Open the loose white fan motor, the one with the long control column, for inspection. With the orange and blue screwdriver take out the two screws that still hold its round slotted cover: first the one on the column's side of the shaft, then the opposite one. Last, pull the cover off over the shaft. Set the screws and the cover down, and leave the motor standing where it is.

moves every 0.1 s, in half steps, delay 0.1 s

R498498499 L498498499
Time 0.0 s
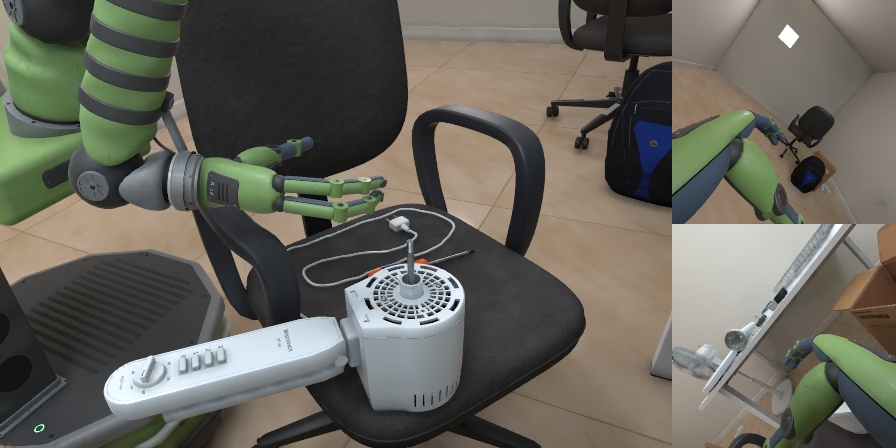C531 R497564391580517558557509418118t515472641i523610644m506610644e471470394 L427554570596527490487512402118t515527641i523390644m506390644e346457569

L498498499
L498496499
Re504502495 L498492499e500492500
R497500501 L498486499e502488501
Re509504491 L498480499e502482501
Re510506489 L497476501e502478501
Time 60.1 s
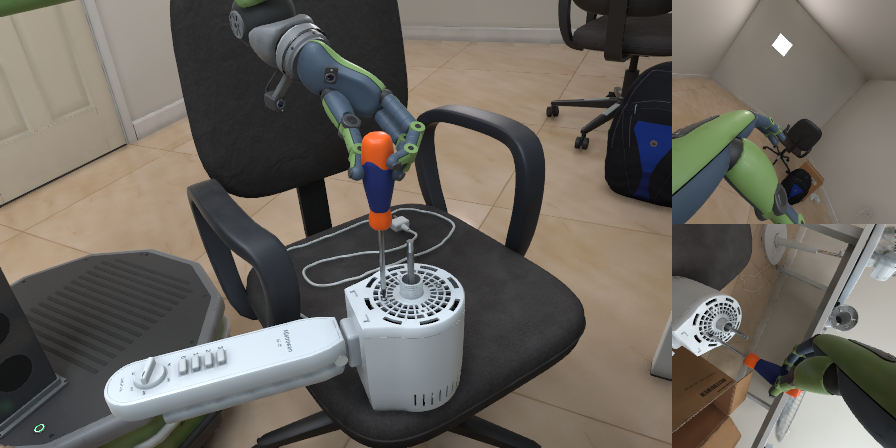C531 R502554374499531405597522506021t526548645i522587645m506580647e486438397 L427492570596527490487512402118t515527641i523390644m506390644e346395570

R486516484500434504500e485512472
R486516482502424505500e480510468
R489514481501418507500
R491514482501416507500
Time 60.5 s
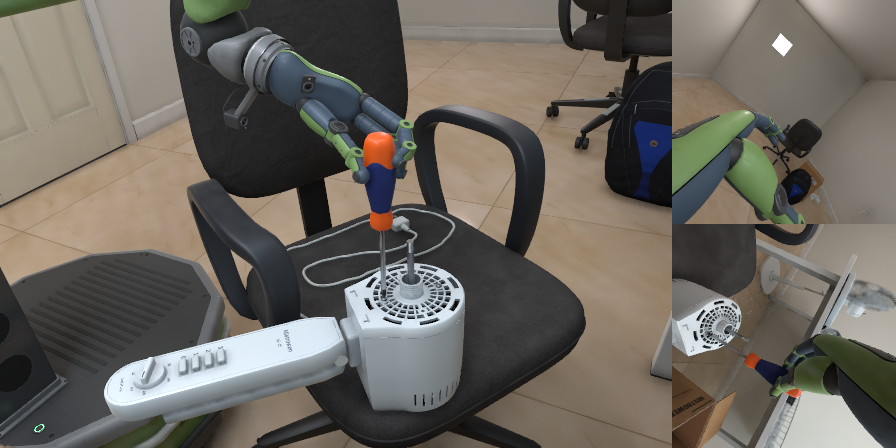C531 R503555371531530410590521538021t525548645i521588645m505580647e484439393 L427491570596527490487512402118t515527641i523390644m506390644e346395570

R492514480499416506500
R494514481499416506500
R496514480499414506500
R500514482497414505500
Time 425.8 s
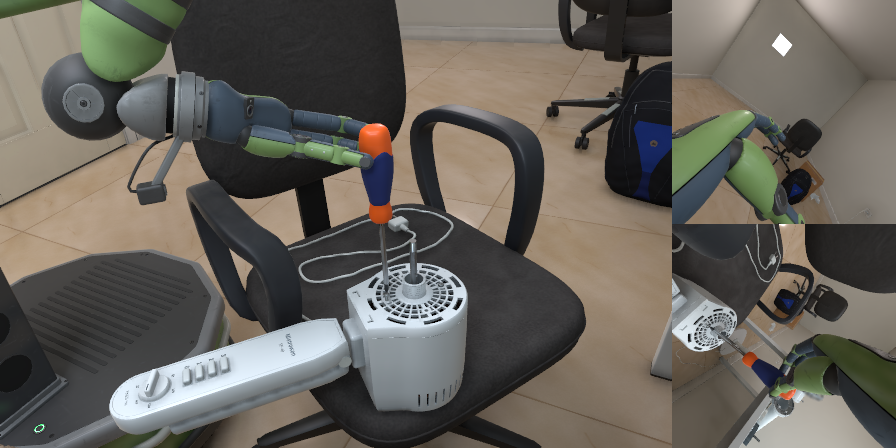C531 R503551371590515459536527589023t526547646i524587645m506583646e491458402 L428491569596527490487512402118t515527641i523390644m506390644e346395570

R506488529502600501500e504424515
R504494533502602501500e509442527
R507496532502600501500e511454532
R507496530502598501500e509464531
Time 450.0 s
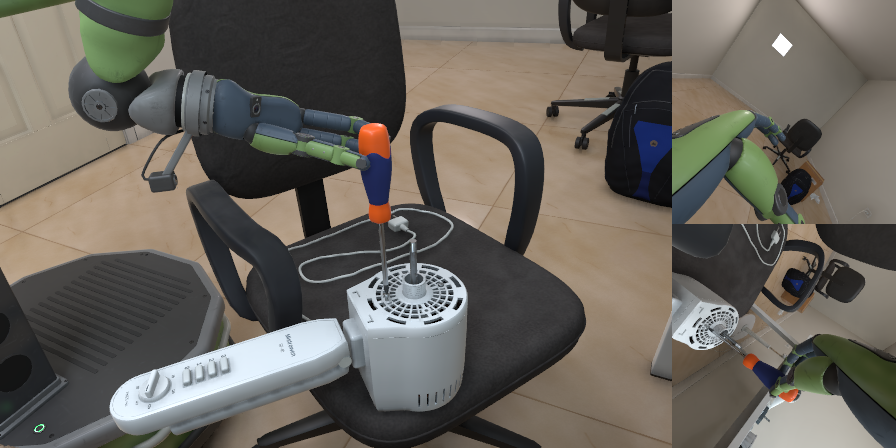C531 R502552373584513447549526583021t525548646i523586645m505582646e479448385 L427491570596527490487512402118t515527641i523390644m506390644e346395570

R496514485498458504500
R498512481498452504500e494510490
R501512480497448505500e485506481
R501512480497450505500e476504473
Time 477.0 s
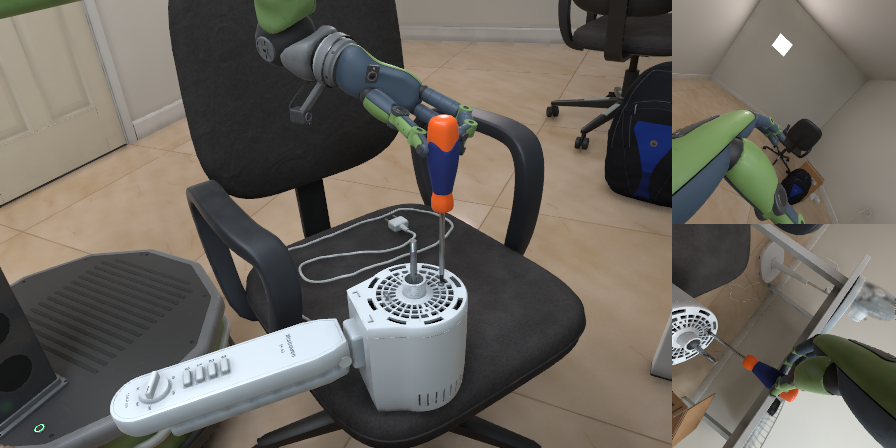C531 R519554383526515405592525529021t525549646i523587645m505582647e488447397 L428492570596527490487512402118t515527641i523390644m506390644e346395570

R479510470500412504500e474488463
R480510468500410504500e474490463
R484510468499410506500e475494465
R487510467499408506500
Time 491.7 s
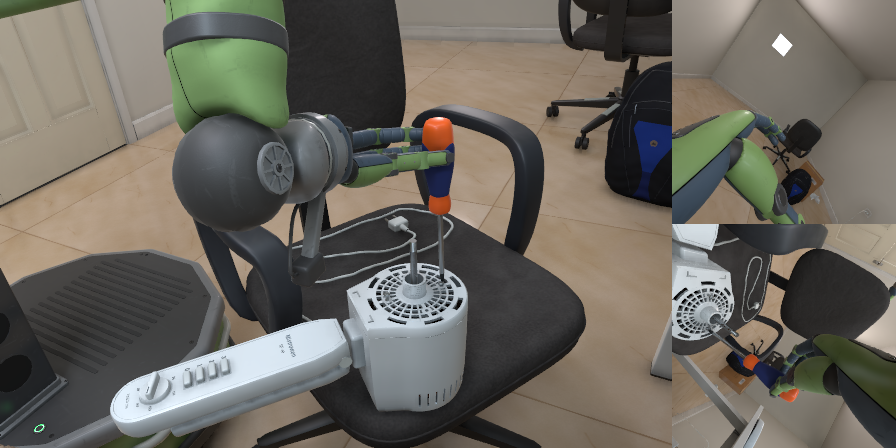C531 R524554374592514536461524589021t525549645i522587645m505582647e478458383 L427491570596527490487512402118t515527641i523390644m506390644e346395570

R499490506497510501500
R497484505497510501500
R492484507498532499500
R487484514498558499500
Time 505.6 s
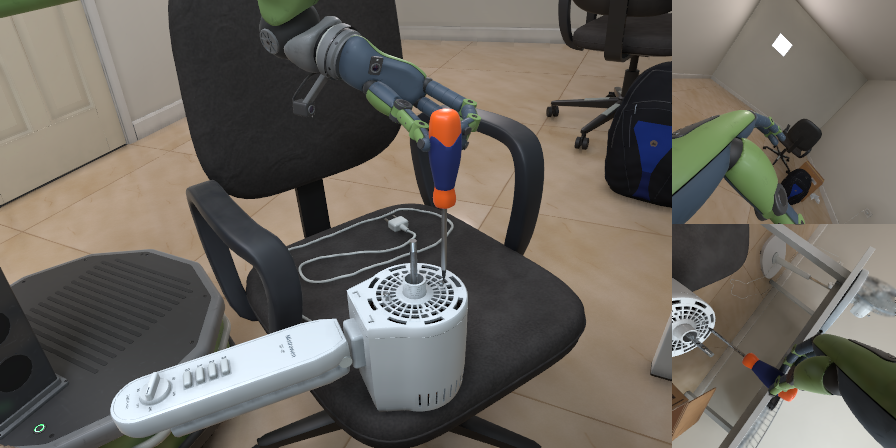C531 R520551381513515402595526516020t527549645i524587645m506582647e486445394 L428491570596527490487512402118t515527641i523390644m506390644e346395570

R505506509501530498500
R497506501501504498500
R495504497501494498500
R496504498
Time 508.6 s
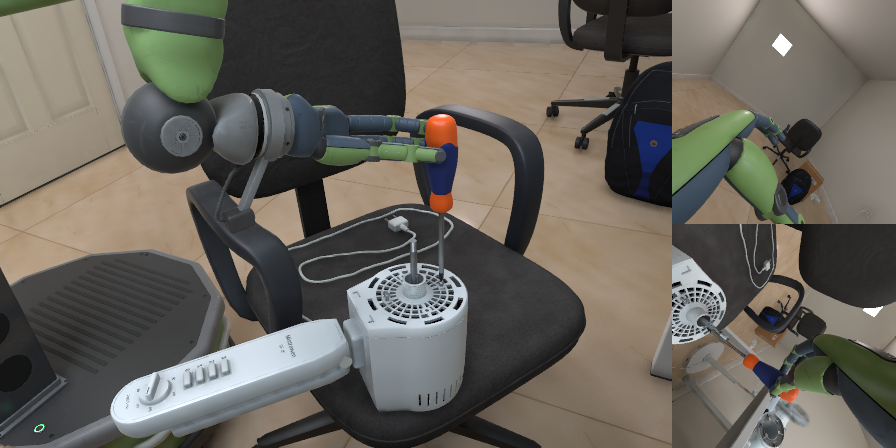C531 R522553375598513487509524597021t525549645i523587645m505582647e478448384 L427491570596527490487512402118t515527641i523390644m506390644e346395570

R513512473496414505500
R509512482496436505500
hold
hold
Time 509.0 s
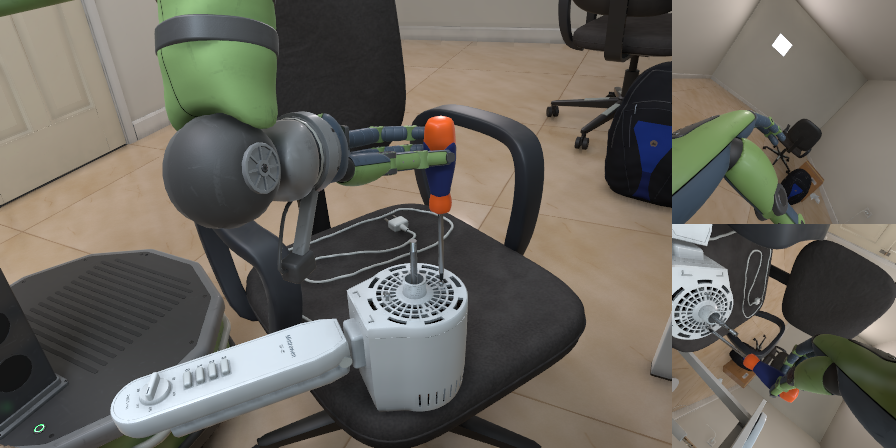C531 R524553373594514532466523591021t525549645i522587645m505582647e478457383 L427491570596527490487512402118t515527641i523390644m506390644e346395570

hold
R497512501
hold
R497510501496500500500
R498506504496504500500
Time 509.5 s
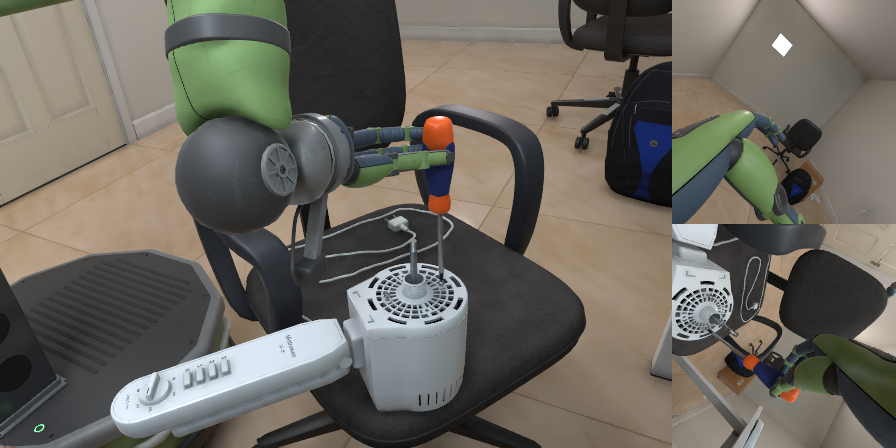C531 R524553373592514538460523589021t525549645i522587645m505582647e477459383 L427491570596527490487512402118t515527641i523390644m506390644e346395570

R500502504496508500500
R501498507496512500500
R499494506496512500500
R499486506
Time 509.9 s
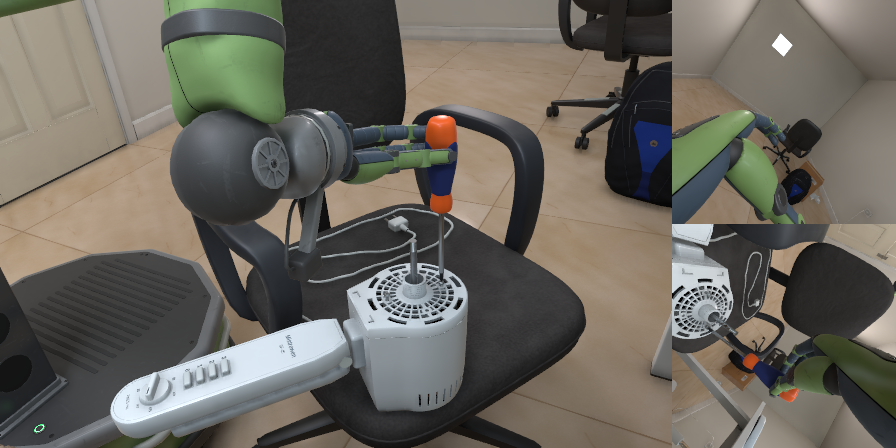C531 R525553374593515533465524590021t526549645i523587645m505582647e478457383 L428491570596527490487512402118t515527641i523390644m506390644e346395570

R496484505497520501500
R491482509498544499500
R484488519500574500500
R480492528500598500500
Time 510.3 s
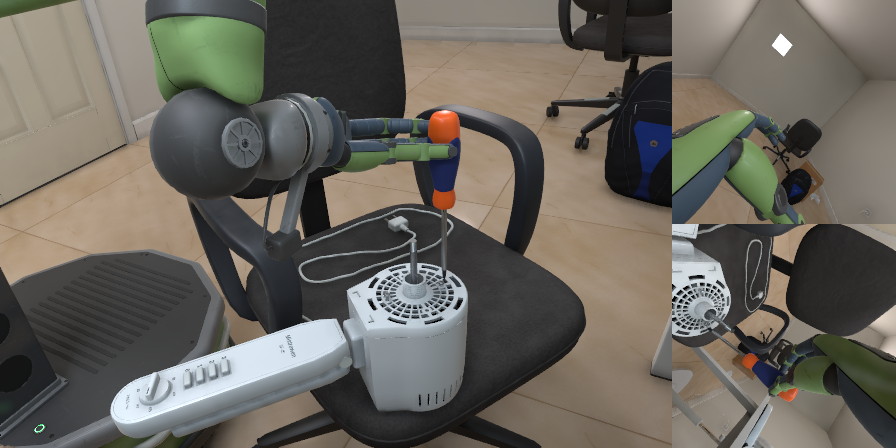C531 R524551374597515518479525594020t527549645i524587645m506582647e479451384 L428491569596527490487512402118t515527641i523390644m506390644e346395570

R479496534500610500500
R481498535500612500500
R484500537501608503500e506474514
R490500535501604503500e510490516
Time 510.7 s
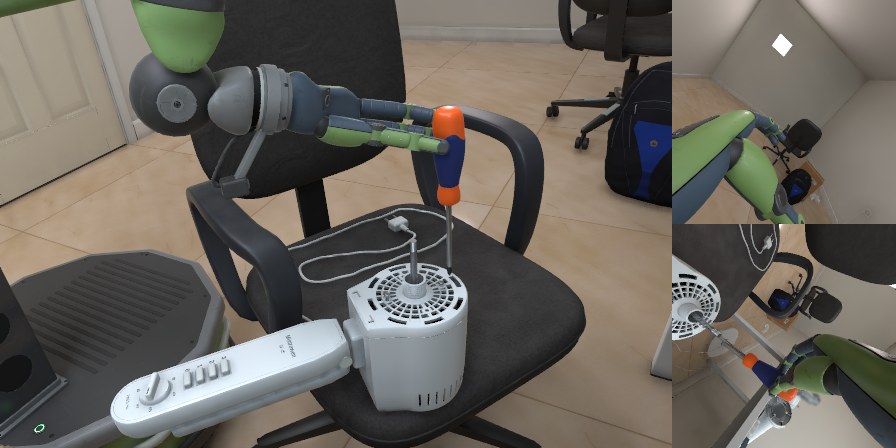C531 R522550376591514461535525590020t527549645i524587645m506582647e479442386 L427491570596527490487512402118t515527641i523390644m506390644e346395570

R495500533501600503500e516502521
R500498531502598501500e524514529
R505498531500598500500e531522537
R508498529500600500500e534528544
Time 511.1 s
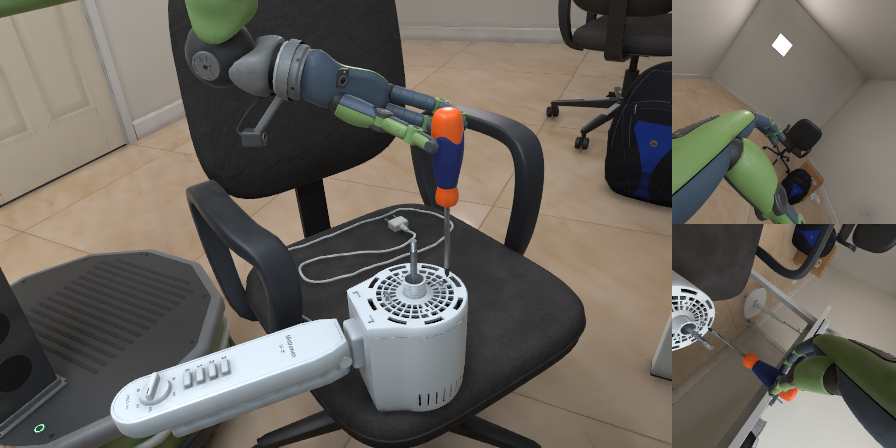C531 R520551378562515423573525564020t527549645i524587645m506582647e482441389 L428491570596527490487512402118t515527641i523390644m506390644e346395570

R514500527500600500500e532536540
R517502524500600500500e529542536
R515504520500584500500
R507506512503550499500
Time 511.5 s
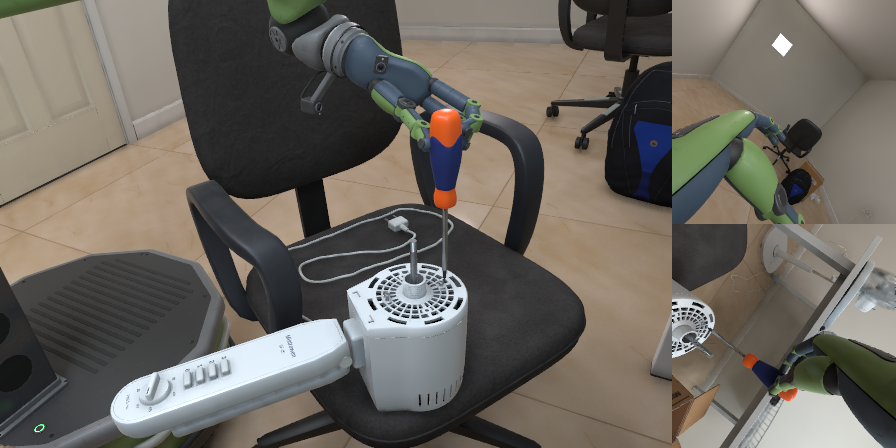C531 R520551382508515401596525511020t527549645i524587645m506582647e486446396 L428491570596527490487512402118t515527641i523390644m506390644e346395570

R500506504501518498500
R496506500501498498500
R496504498
R498504499
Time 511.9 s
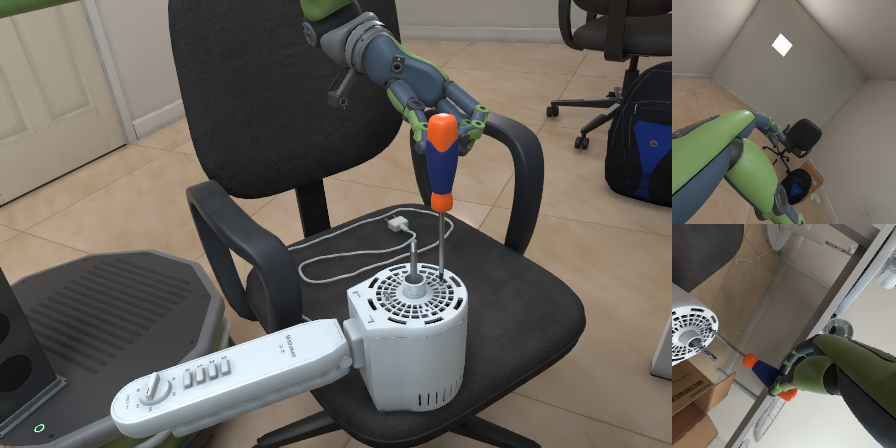C531 R519552383494515401597525498020t527549645i524587645m506582647e488449398 L428491570596527490487512402118t515527641i523390644m506390644e346395570

R498504499
R498502499500498500500
hold
hold
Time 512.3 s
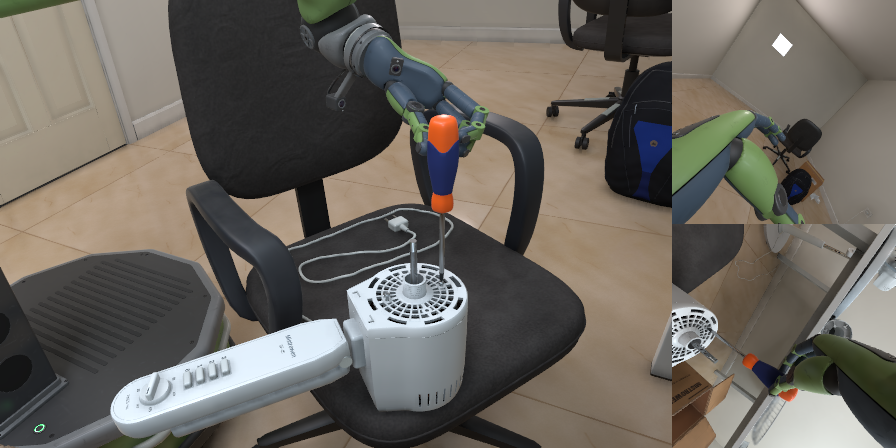C531 R520553383496515401597525500020t527549645i524587645m506582647e488450398 L427491570596527490487512402118t515527641i523390644m506390644e346395570

hold
R494502499500494500500
R490502497503488499500
R488504497503482499500
R488504497502478501500
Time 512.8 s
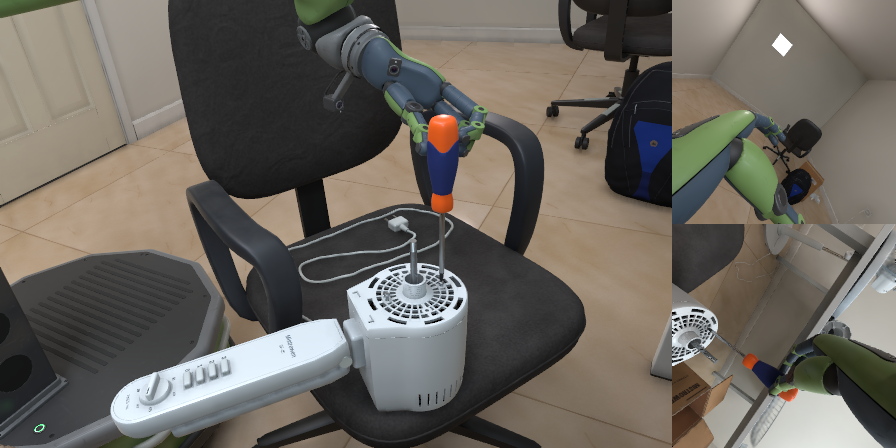C531 R519553383499515401597524502020t527549645i524587645m506582647e488449398 L428491570596527490487512402118t515527641i523390644m506390644e346395570

R489508499500478500500e495500491
R488510501502478501500e494506490
R487512500502470501500e493502488
R483514494501460503500e491502487
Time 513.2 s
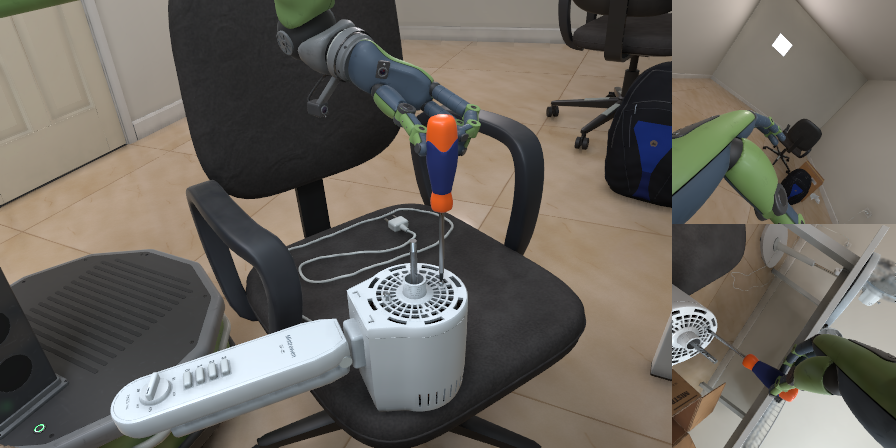C531 R519553383510515402596523514021t526549645i523587645m505582647e487449397 L427491570596527490487512402118t515527641i523390644m506390644e346395570

R480512486501442503500e485494480
R477512478501428503500e483488476
R476512473500418504500e476482466
R479510470500412504500e475484465
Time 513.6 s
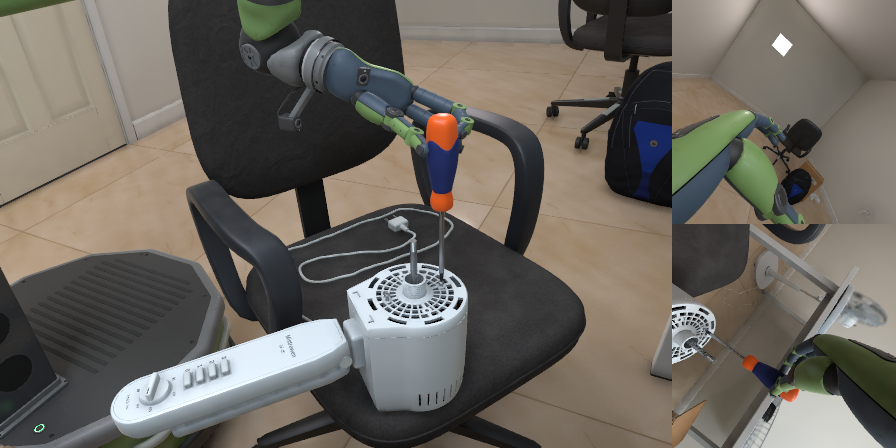C531 R519553382531515406591522534021t525549645i523587645m505582647e486447394 L427492570596527490487512402118t515527641i523390644m506390644e346395570

R482510469499410506500e473488464
R485510466499410506500
R487510467499408506500
R491510464499408506500
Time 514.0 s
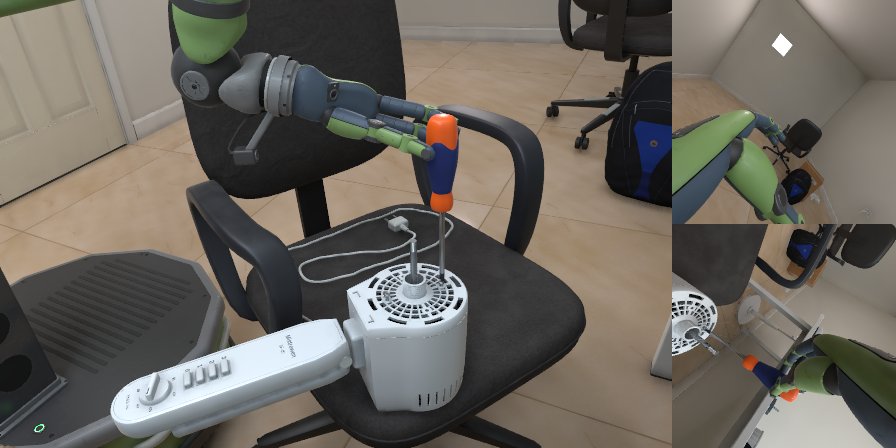C531 R519553378574514434563523574021t525549645i523587645m505582647e482445389 L427491570596527490487512402118t515527641i523390644m506390644e346395570

R495510464497408505500
R499510466497408505500
R504512469497408505500
R506512470497408505500
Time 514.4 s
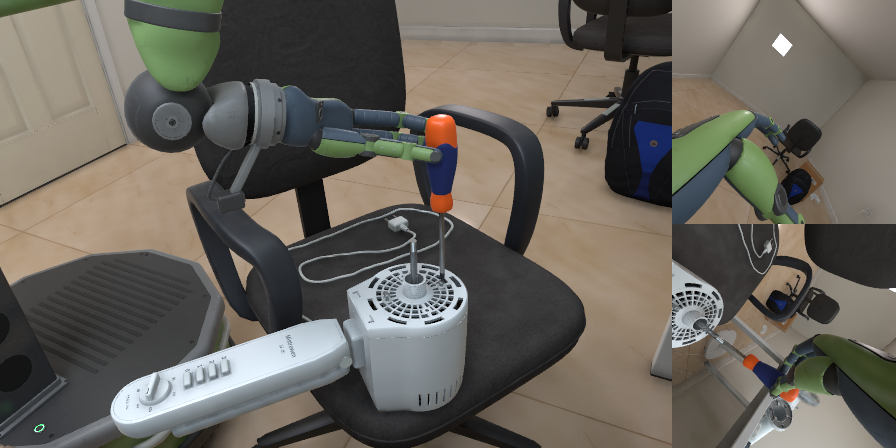C531 R521553375596514475521523595021t525549645i523587645m505582647e479446385 L427491570596527490487512402118t515527641i523390644m506390644e346395570

R511512472496408505500
R512512475496414505500
R511512483496436505500
hold
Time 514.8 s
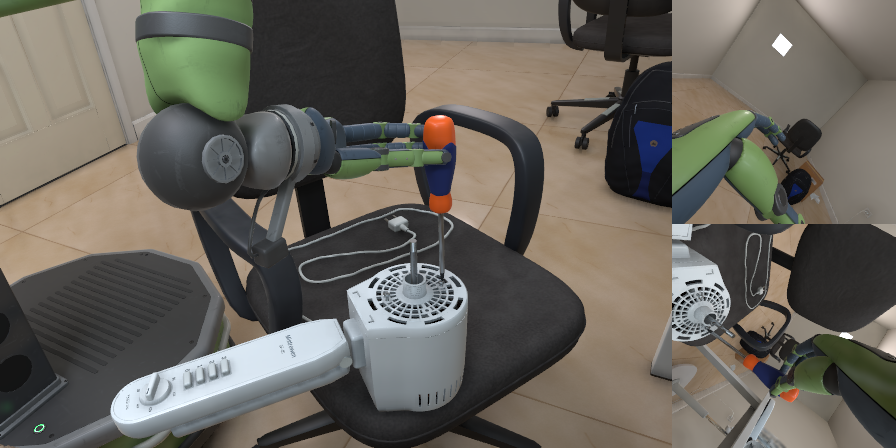C531 R523553374596514523474523594021t525549645i522587645m505582647e478455383 L427491570596527490487512402118t515527641i523390644m506390644e346395570

hold
hold
hold
hold
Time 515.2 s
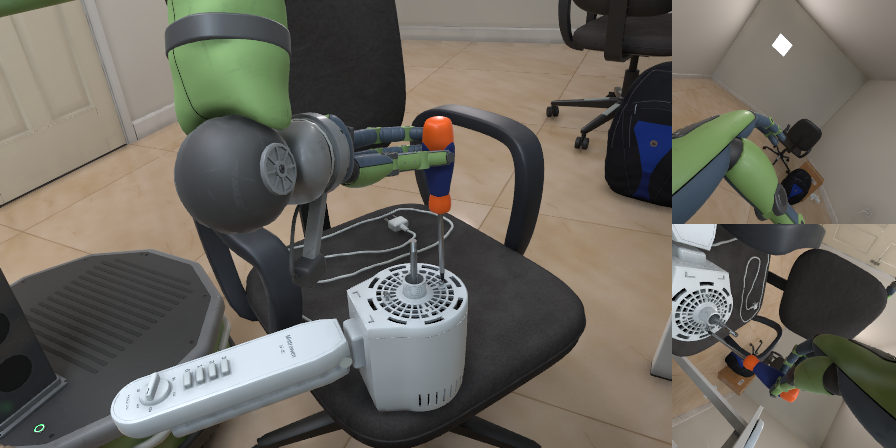C531 R524553373592515537460523589021t525549645i522587645m505582647e478459383 L427491570596527490487512402118t515527641i523390644m506390644e346395570

R497508501496502500500
R498504504496506500500
R499500506496510500500
R499496506496512500500
R499490506497510501500
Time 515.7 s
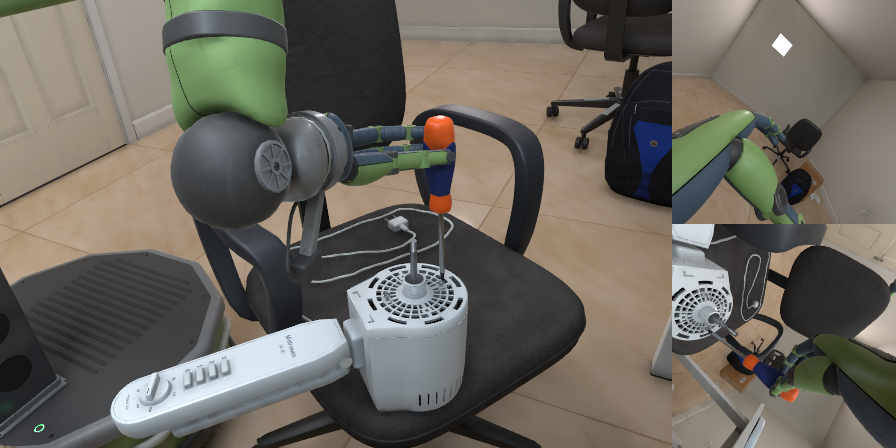C531 R524553373593515535463523590021t526549645i522587645m505582647e478458383 L427491570596527490487512402118t515527641i523390644m506390644e346395570

R497484505497510501500
R492484507498530499500
R487484514498558499500
R480490523500590500500
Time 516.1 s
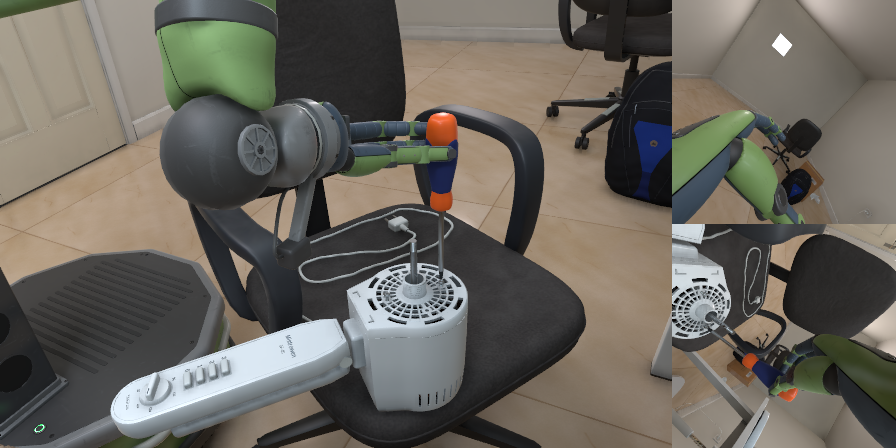C531 R524552374595516527470524592020t527549645i524587645m506582647e479453384 L428491569596527490487512402118t515527641i523390644m506390644e346395570

R479494530500608500500
R481498535502614501500
R482500536501612503500
R487500536501608503500e508480515
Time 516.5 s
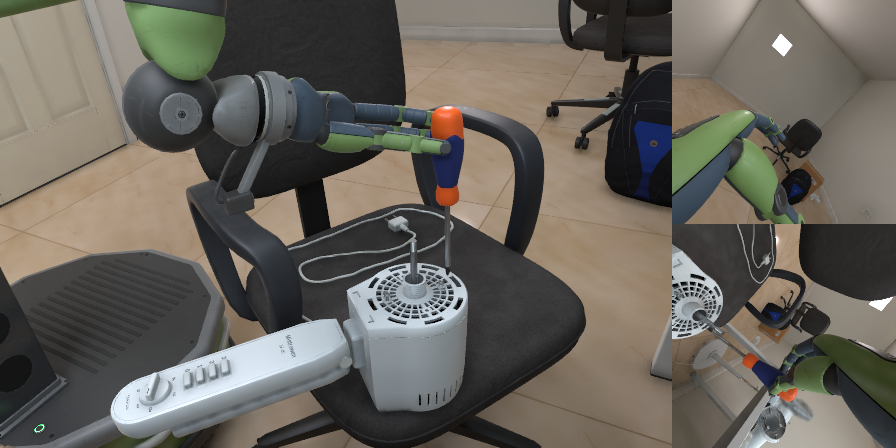C531 R523550375597515483514524596020t527549645i524587645m506582647e479443386 L427491570596527490487512402118t515527641i523390644m506390644e346395570

R492500534501604503500e512494517
R498498532499600502500e516508521
R503498530500598500500
R507498530500600500500
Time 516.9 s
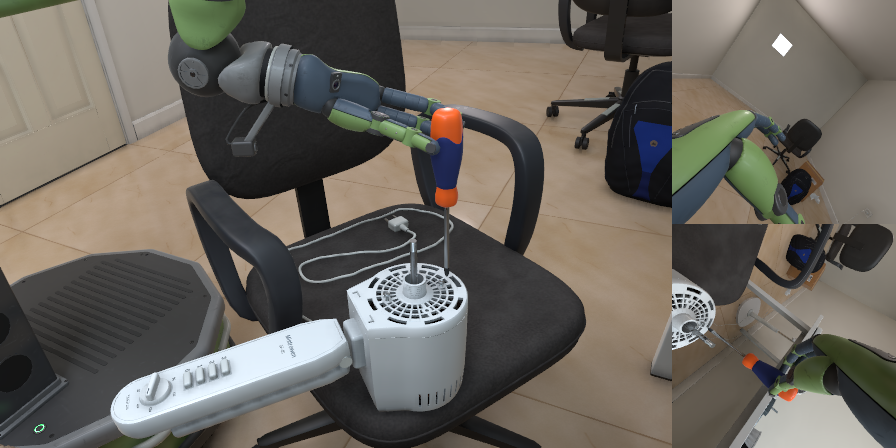C531 R520551377571516431565524572020t527549645i524587645m506582647e481440389 L428491570596527490487512402118t515527641i523390644m506390644e346395570

R511498528500600500500e533532543
R515500528500600500500e529536536
R515504523500592500500
R512506517503564499500
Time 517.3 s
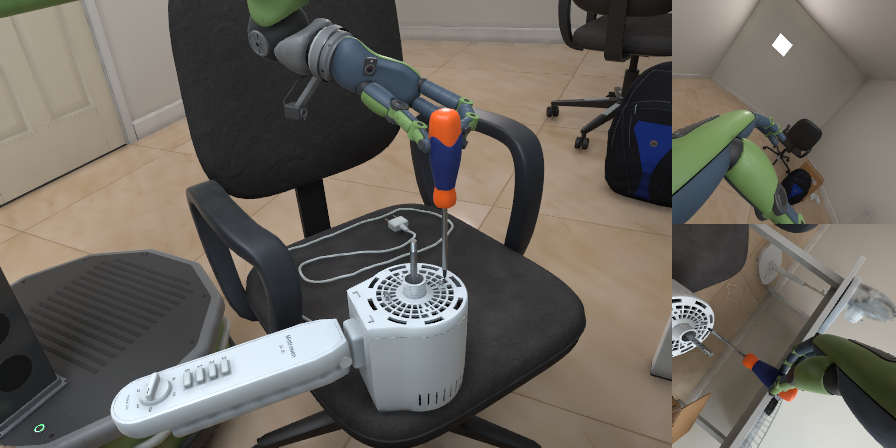C531 R519551381519515403594524522020t527549645i524587645m506582647e486444396 L428491570596527490487512402118t515527641i523390644m506390644e346395570

R503506508503530499500
R497506501501504498500
R495506497500494500500
hold
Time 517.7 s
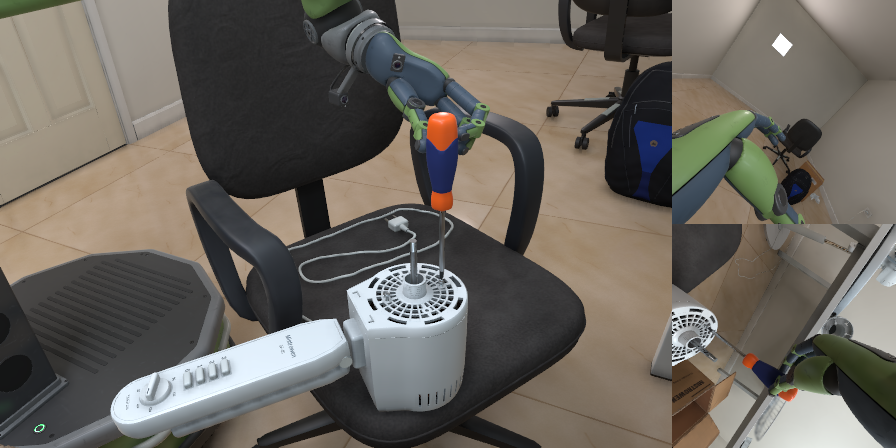C531 R519552383493516402597524498020t527549645i524587645m506582647e488448398 L428491570596527490487512402118t515527641i523390644m506390644e346395570

R498504499
hold
R497502501
hold
hold
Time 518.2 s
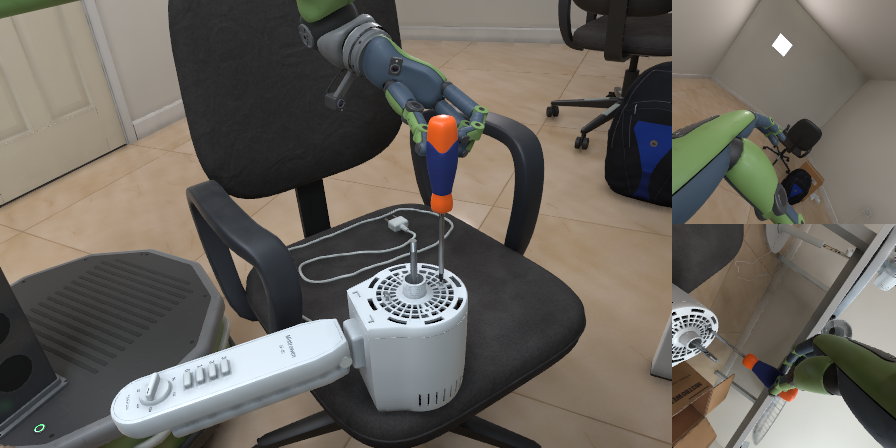C531 R519553383496516401597524500020t527549645i524587645m506582647e489449399 L427491570596527490487512402118t515527641i523390644m506390644e346395570

R498496499
R498494499
hold
R500494500
R500498500
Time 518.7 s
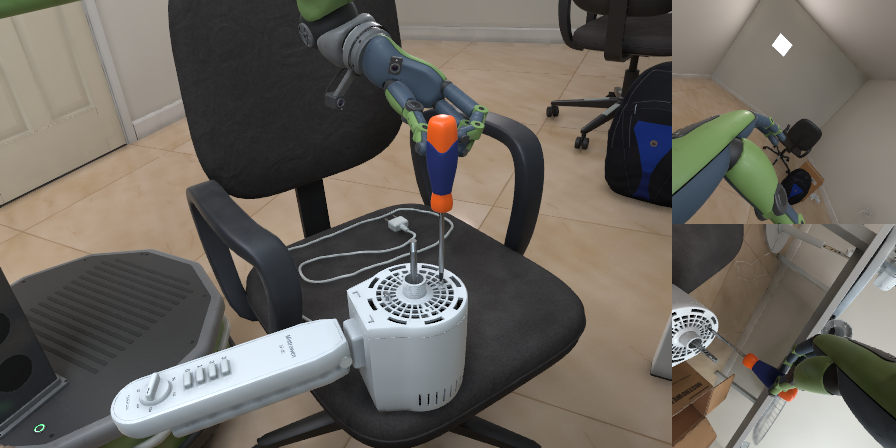C531 R519553383496516401597525500020t527549645i524587645m506582647e489448399 L428491570596527490487512402118t515527641i523390644m506390644e346395570

R499502502
R496504500501494498500
R494504499501488498500
R492504498502482501500
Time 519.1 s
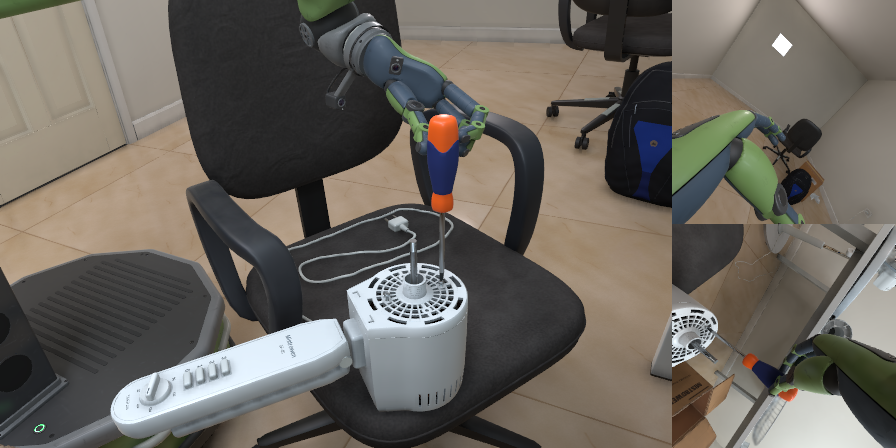C531 R520553383496516401597524500020t527549645i524587645m506582647e489449399 L428491570596527490487512402118t515527641i523390644m506390644e346395570

R490506497502478501500e494500490
R489508499502478501500e493502488
R488510501500478500500
R487512500499470502500
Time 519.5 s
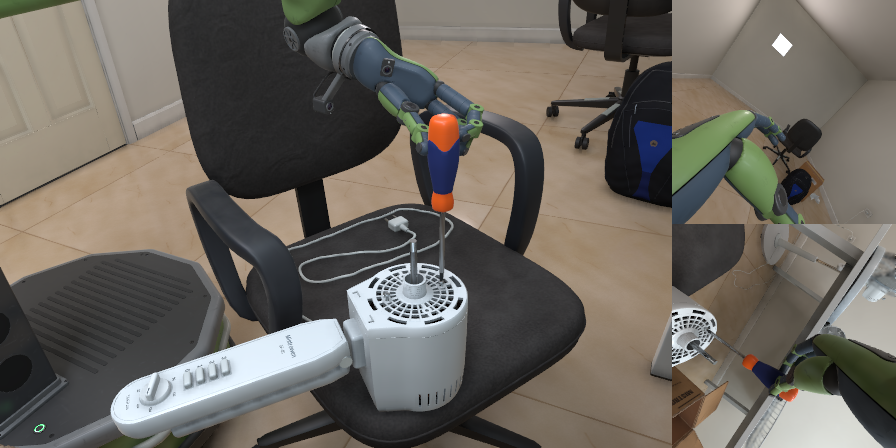C531 R520553383505516401597524509021t527549645i524587645m505582647e488448398 L427491570596527490487512402118t515527641i523390644m506390644e346395570

R485514495499458502500
R479512488501442503500e487490480
R477512478501428503500e481486471
R476510473502418505500e474482463
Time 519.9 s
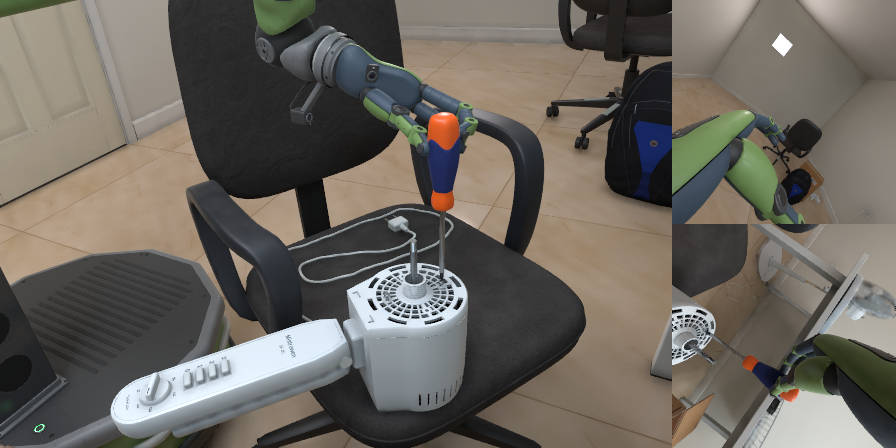C531 R519553383526515405593523529021t525549645i523587645m505582647e487447396 L427492570596527490487512402118t515527641i523390644m506390644e346395570

R477510469502412505500e472484462
R480510468502410505500e473490464
R483510467500410504500e477492469
R488510465499408506500e478502472
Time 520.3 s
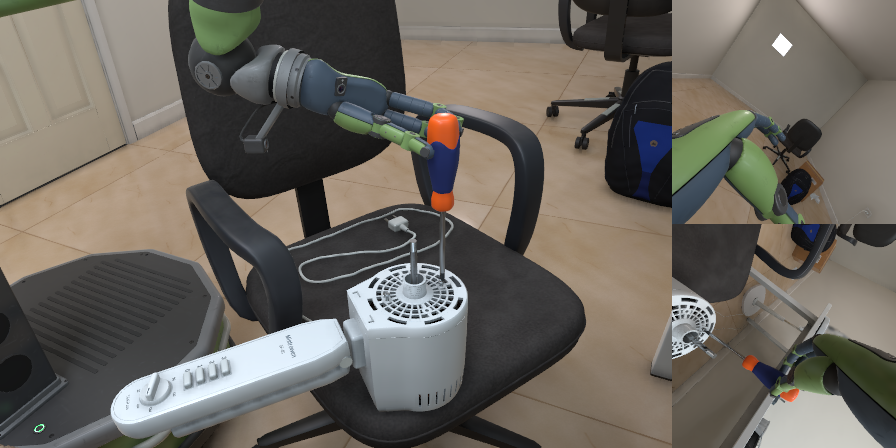C531 R519553379565515425571522566021t525549645i523587645m505583647e483445391 L427492570596527490487512402118t515527641i523390644m506390644e346395570

R493510465497408505500e480508472
R497510465497408505500
R500510464497408505500
R505510467497408505500
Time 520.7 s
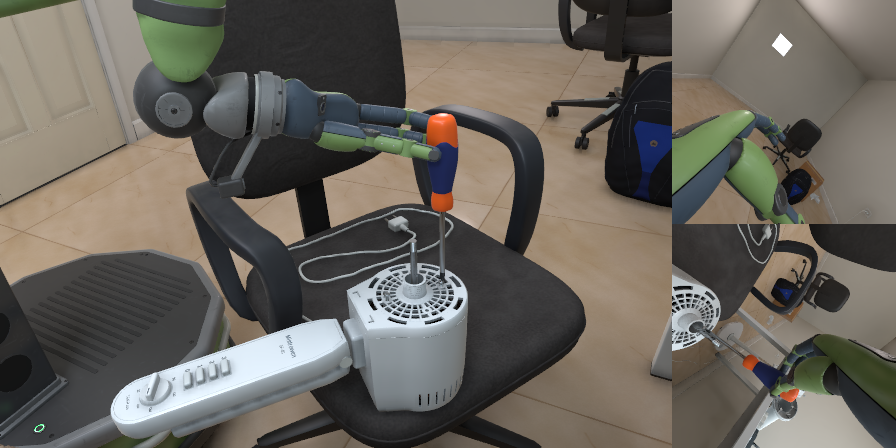C531 R521553376592514464532523592021t525549645i523587645m505582647e480445386 L427491570596527490487512402118t515527641i523390644m506390644e346395570

R509510469496408505500
R511512472496408505500
R514512476496414505500
R508512484496436505500
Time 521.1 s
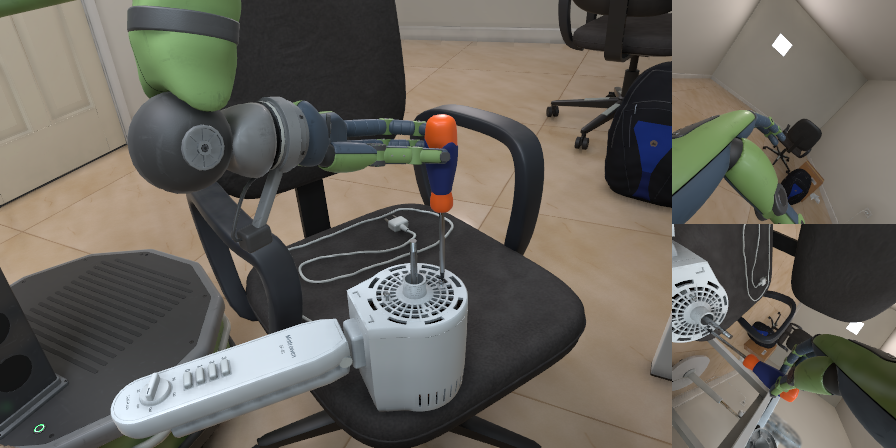C531 R523553374598514511486523596021t525549645i523587645m505582647e478452384 L427491570596527490487512402118t515527641i523390644m506390644e346395570

hold
hold
hold
hold
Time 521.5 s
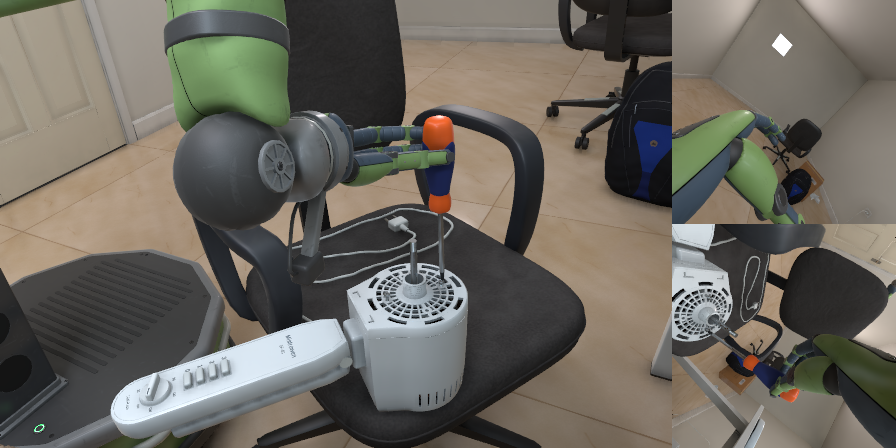C531 R524553373592516537460523589021t525549645i522587645m505582647e478458383 L427491570596527490487512402118t515527641i523390644m506390644e346395570

hold
R499508502496502500500
R501504503496506500500
R502500505496510500500
R501496507496512500500
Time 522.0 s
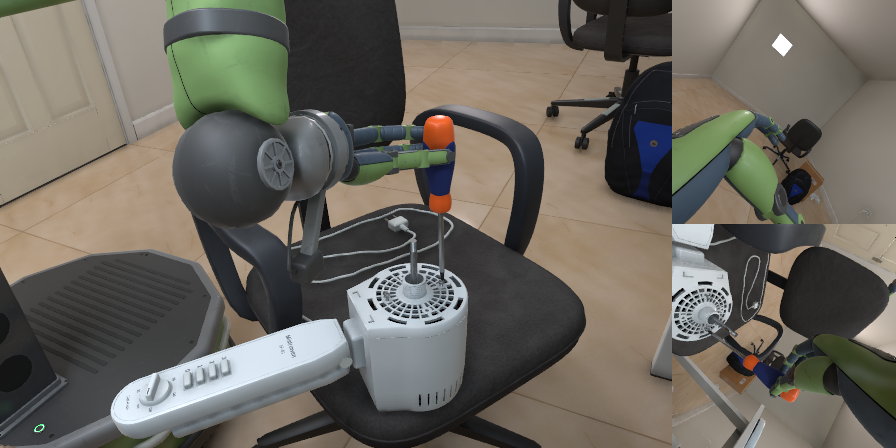C531 R524553373592516535462523590021t525549645i522587645m505582647e478458383 L427491570596527490487512402118t515527641i523390644m506390644e346395570

R499490506496510500500
R499484506497510501500
R494482508498532499500
R489484514498560499500
